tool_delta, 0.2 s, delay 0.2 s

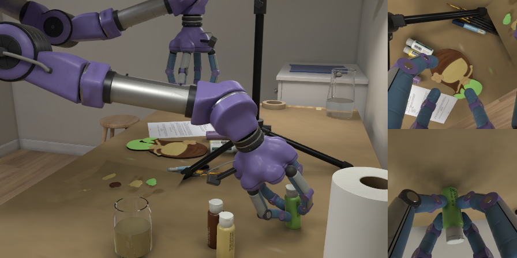R 207 392 746, 53 83 16, 60 -50 62, 29, tips 0 -26 178, 22 0 178, 1 23 178, -24 -1 178. L -5 215 1158, 0 100 0, -25 0 -97, 158, tips 0 130 169, 47 0 186, 0 -47 186, -47 0 186. Camera 444, 0 28 96, 100 0 0

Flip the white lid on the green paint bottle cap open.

R505516475500501499482t500521488i471499481m497471483r532501480 L501507514488502489481t500501500i478500496m500522496r522500496
